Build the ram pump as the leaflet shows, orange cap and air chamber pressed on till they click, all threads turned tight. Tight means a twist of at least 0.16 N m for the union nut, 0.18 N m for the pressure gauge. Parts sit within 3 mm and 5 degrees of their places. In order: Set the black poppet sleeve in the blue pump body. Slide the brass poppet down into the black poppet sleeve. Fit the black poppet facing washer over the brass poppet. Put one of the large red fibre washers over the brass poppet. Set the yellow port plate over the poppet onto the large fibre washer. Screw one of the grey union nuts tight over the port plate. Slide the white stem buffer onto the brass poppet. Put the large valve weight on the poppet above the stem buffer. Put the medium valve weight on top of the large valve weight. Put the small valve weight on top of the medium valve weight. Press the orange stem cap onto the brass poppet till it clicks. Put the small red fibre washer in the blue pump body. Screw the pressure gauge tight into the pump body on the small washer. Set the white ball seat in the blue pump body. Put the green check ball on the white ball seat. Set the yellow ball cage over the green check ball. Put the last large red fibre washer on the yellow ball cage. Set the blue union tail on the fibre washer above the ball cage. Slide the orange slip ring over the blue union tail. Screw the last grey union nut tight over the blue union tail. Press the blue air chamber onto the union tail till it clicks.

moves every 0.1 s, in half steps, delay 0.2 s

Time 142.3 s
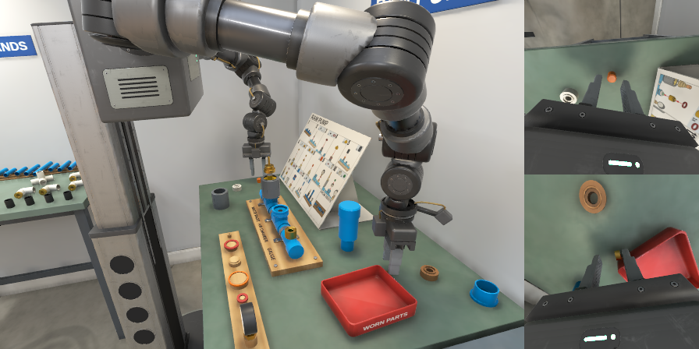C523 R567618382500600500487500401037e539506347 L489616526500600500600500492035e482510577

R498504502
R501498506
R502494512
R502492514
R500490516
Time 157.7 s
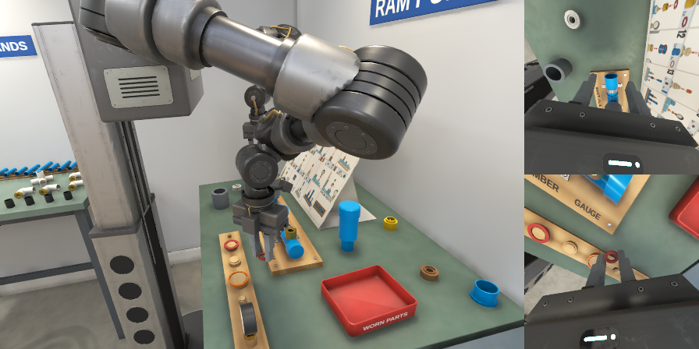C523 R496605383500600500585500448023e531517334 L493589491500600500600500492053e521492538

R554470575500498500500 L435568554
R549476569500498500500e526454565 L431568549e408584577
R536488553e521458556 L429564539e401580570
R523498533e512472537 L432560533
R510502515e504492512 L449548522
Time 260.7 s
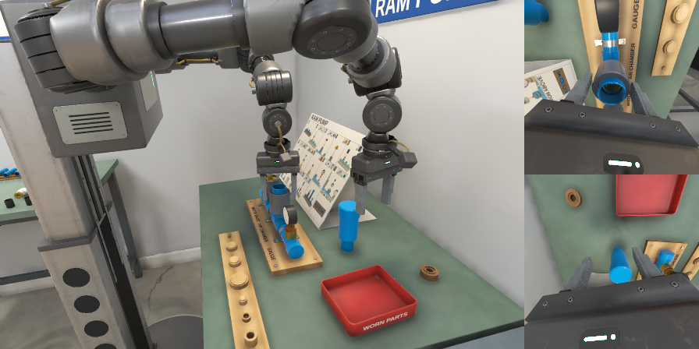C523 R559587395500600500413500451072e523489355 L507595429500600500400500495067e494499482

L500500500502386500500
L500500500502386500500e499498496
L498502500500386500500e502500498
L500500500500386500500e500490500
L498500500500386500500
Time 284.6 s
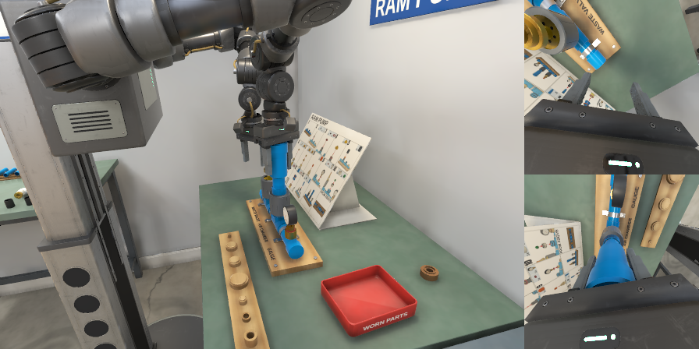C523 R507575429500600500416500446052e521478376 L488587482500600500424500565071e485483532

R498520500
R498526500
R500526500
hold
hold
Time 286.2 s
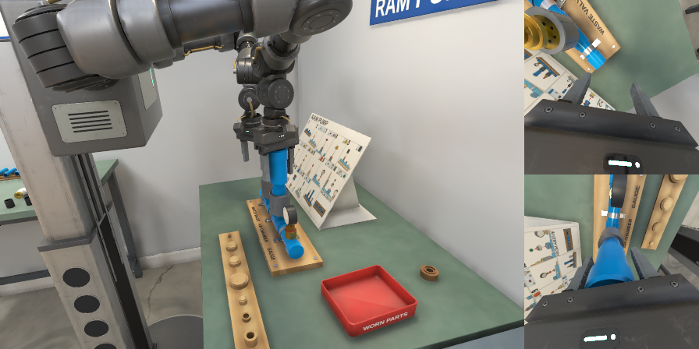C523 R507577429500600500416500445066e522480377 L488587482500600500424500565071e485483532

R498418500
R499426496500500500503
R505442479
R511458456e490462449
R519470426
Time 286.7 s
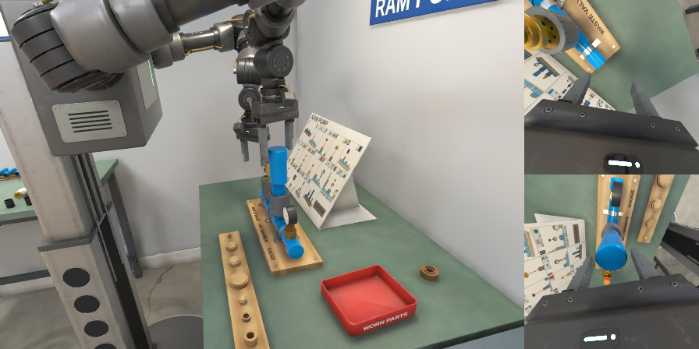C523 R507559429500600500416500446066e519466373 L488587482500600500424500565071e485483532

R522474406
R523482399
R522492404e480486406
R516504431e480482438
R510510460e489490465
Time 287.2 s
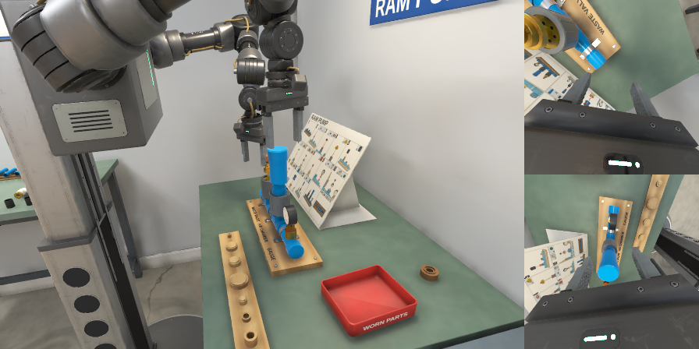C523 R511550410500600501416500446069e516460352 L488587482500600500424500565071e486483532

R504510483
hold
hold
hold
L492492513
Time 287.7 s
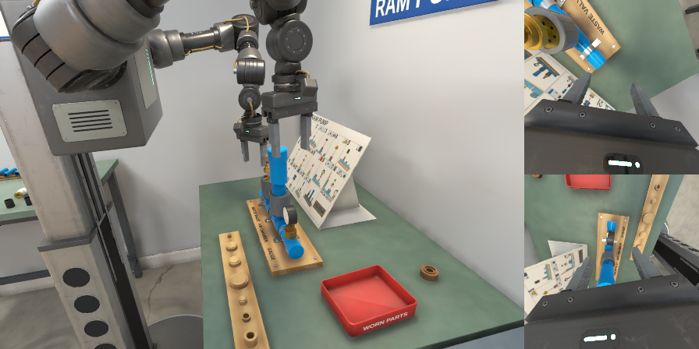C523 R513552400500600500416500445069e513458343 L488587482500600500424500565071e486483532

L484486531
L475476550
L469470563
L466466570
L468468566
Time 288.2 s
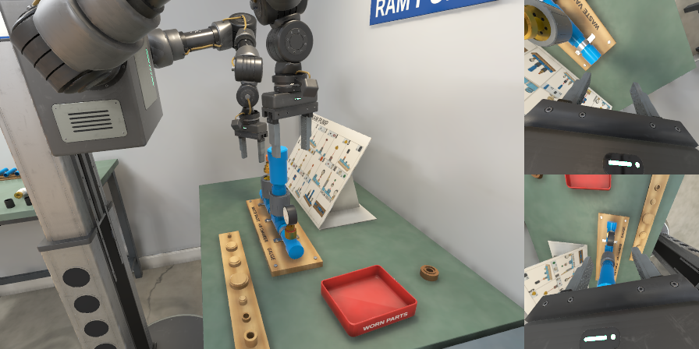C523 R513552399500600500416500446069e513458343 L486584488500600500424500565071e482480538

L473476551
L483484535
L493492517
hold
hold
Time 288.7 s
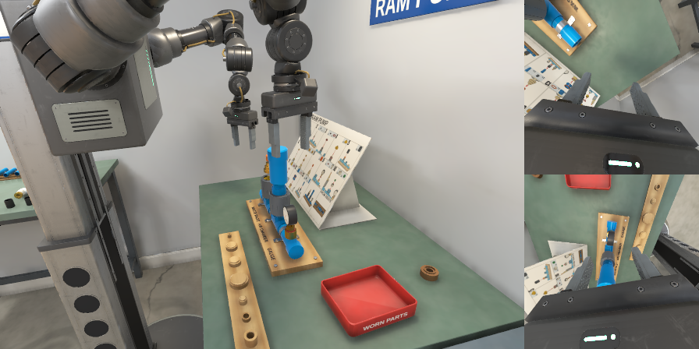C523 R513552400500600500416500446069e513458343 L479577502500600500424500565071e471475553

hold
hold
hold
hold
hold
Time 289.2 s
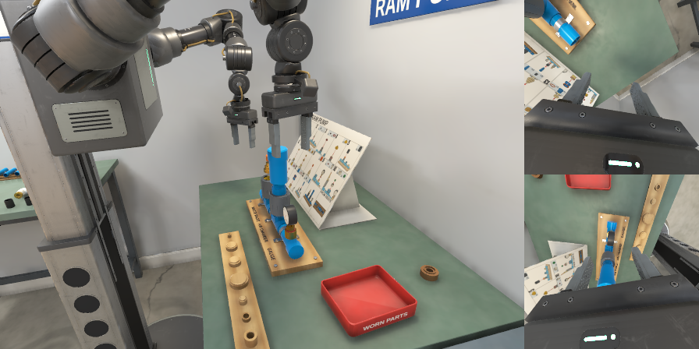C523 R513552399500600500416500446069e513458343 L479577503500600500424500565071e470475553

hold
hold
hold
hold
hold
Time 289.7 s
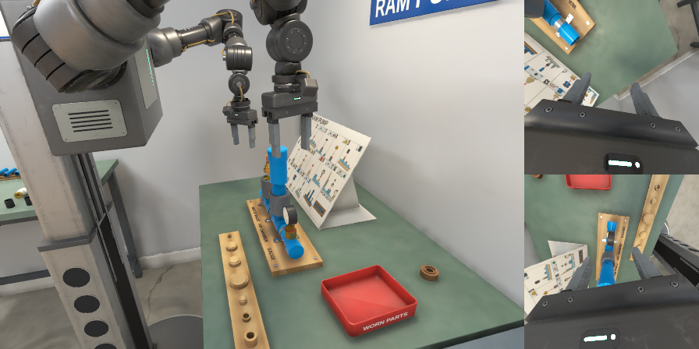C523 R513552399500600500416500446069e513458343 L479577503500600500424500565071e470475553

done
